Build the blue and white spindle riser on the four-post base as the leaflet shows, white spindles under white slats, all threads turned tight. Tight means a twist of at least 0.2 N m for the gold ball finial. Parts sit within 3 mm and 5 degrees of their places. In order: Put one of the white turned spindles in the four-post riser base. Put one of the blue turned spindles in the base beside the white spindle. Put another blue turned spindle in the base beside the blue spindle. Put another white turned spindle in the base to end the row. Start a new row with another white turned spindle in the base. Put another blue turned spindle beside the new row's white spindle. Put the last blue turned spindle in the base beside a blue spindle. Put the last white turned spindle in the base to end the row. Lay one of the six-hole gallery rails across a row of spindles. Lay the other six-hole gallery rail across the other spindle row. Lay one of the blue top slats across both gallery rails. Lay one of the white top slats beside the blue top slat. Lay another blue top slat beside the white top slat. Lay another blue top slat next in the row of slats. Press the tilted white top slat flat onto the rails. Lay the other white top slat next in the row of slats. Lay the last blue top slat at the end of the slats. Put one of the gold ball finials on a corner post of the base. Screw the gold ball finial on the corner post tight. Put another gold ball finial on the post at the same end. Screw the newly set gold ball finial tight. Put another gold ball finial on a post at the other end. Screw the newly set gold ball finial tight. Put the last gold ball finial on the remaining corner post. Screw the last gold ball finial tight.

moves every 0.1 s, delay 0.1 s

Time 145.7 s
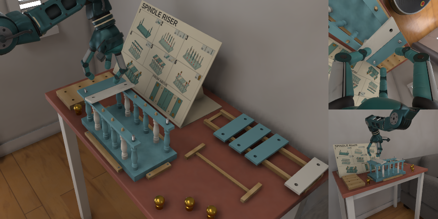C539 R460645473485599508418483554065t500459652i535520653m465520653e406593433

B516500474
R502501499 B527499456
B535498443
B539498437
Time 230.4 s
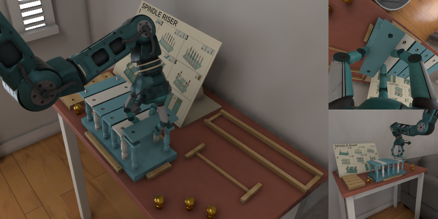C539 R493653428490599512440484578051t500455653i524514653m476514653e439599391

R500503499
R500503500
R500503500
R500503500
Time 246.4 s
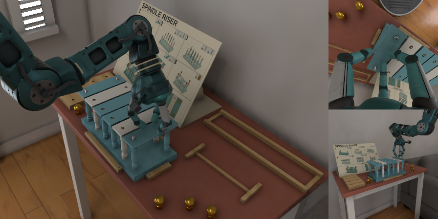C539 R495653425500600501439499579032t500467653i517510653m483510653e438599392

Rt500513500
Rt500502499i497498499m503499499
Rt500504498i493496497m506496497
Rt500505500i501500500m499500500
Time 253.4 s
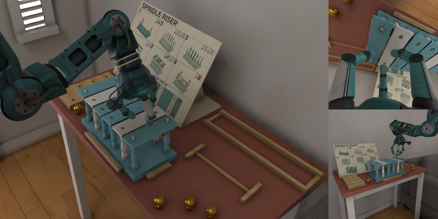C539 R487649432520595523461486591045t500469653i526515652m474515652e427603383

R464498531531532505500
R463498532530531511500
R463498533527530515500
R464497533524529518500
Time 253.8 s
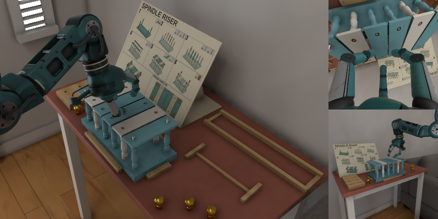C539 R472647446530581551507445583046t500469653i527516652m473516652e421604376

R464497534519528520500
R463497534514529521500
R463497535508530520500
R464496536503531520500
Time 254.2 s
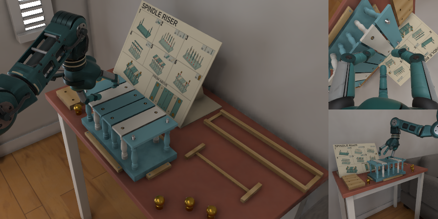C539 R456646460533576556555436554046t500469653i527516652m473516652e421604380

R464496537497533519500
R464497537493535516500
R466501535489534512500
R470507531487531508500
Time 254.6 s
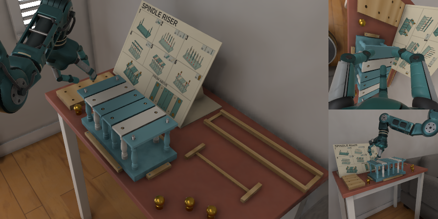C539 R440645475537587533587455520046t500469653i527516652m473516652e422600399

R477517524487525505500
R484527516488518503500
R492532508491511501500
R498531502495504501500
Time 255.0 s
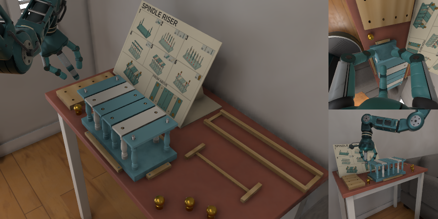C539 R432652483538592505593462498046t500469653i527516652m473516652e421593414

R501524500498501501500
R501516500
R500508500
hold
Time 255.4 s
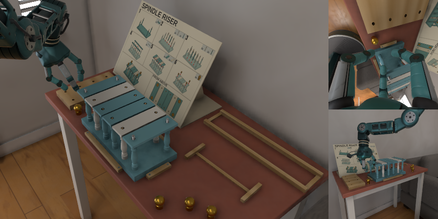C539 R431663483538593498593462496046t500469653i527516652m473516652e421590419

hold
hold
hold
R500505500e500505500
R500513500e500513501
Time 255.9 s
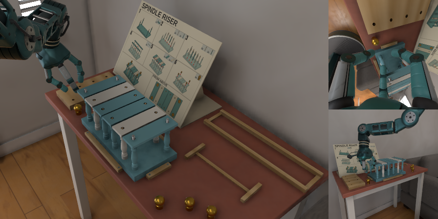C539 R431664483537593499593463496046t500469653i527516652m473516652e421590419

R500521500e500519501
R500524500e500520501
R500523500e500519501
R500519501e500519501
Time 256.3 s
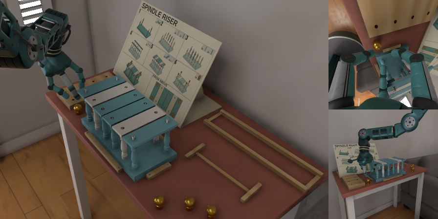C539 R431672483537593498593463496046t500469653i527516652m473516652e421596419

R500512500e500519499
hold
hold
hold
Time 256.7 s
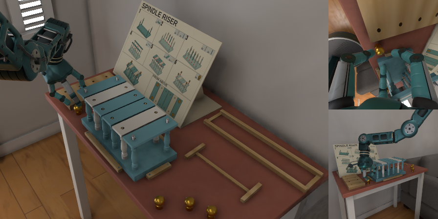C539 R431677483537593499593463496046t500469653i527516652m473516652e421603419

R500500500
hold
R500502500t500506500i496498500m504498500
R500506500
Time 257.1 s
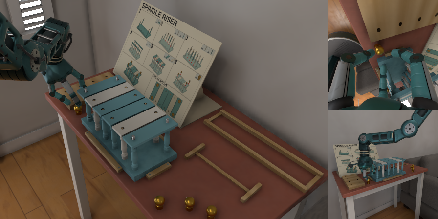C539 R431677483537593499593463496044t500470653i526515652m474515652e421603419

R500511500t500506500i496498500m504498500
R500516501t500506500i496498500m504498500
R500517501t500505500i496498500m504498500
R500513501t500505500i496498500m504498500
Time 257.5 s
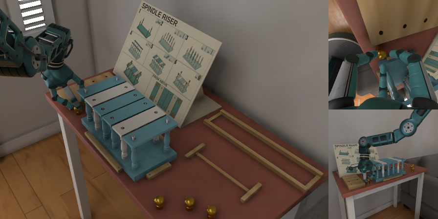C539 R431683483537593498593463496031t500478653i522512652m478512652e421601422

R500508500t500506500i496498500m504498500
R500503500500500500500t500505500i496498500m504498500
Rt500501500i496497500m501500500
Rt500503498i496498498m504498498
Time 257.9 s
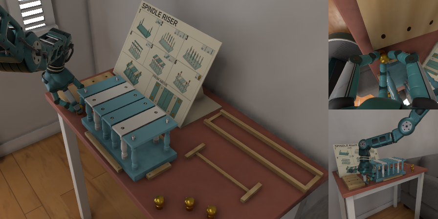C539 R431685483538593498593462496025t500481653i519511653m481511653e421600423

Rt500507497i492495496m509495496
Rt500509495i489494494m512493494
Rt500507497i492495496m509495496
hold
Ri491495496m509495496
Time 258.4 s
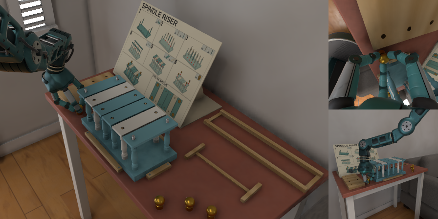C539 R431686483537593498593463496023t500483652i518510652m482511652e421600423

Rt500507497
hold
R500497500t500508497m510494496
R500491500i490495495m510494495e500491500
R500483500e500481501
R500476500i490494495e500477500
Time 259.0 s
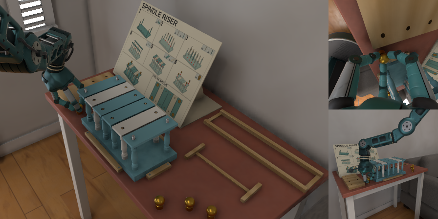C539 R431683483537593498593462496023t500483652i518510652m482511652e421597423

R500475499t500508496m511494495e500479499
R500478500i489494495e500478500
R500484500t500509496e500479503
R500492500
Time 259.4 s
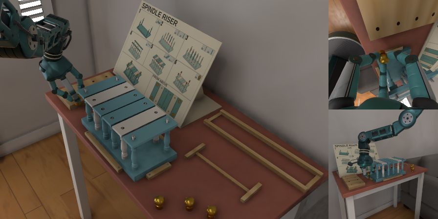C539 R431673483537593498593462496022t500483652i518510652m482510652e421587423

Rm512493494
Ri488494494
hold
hold
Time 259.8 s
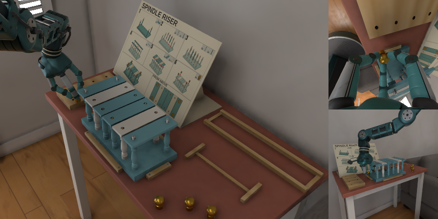C539 R431672483537593498593463496022t500483652i518510652m482510652e421587423

R500494500
R500488500
R501480501500498500500
R502474501500494500500
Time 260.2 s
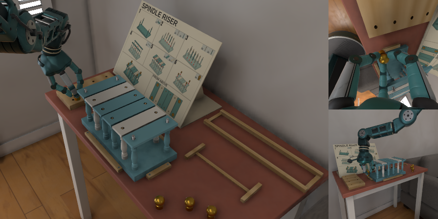C539 R431668483537593499593463496022t500483652i518510652m482510652e421589420

R504472502500487500500
R506474503499481500500
R508481505499473500500
R510488507500466500500
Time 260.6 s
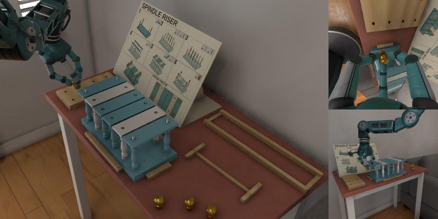C539 R433657485536593507591463518022t500483652i518510652m482510652e422590419

R511494508500462500500
R512495508499461500500
R512495508499461500500
R512495508500461500500
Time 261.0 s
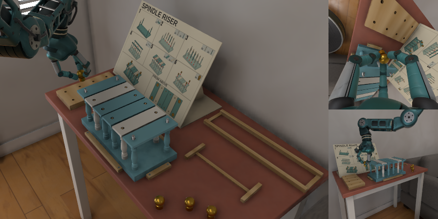C539 R438654489527593525568463564022t500483652i518510652m482510652e425588421

R512495508500461500500
R512495508499460500500
R512495509500460500500
R512495509500461500500
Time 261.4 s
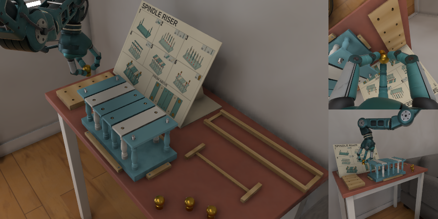C539 R442652492508593536521463591022t500483652i518510652m482510652e429585424

R512495509500461499500
R512495507500460499500
R512495504499460500500
R512494502499460500500
